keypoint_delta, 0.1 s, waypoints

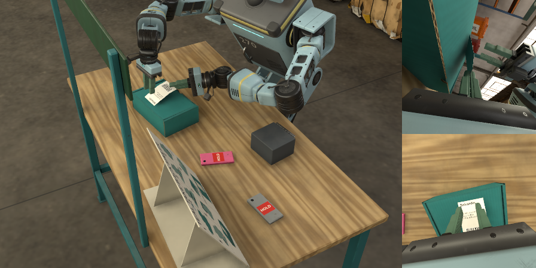R -229 1029 1507, -7 100 -5, -59 0 81, 30. L -143 1057 1564, -99 12 -6, -12 -99 -9, 0. Base. Camera 1172, -2 64 77, 100 3 0

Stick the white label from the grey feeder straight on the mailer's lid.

R495535496508500506508500506 L501516501500506500499497499 B500500500
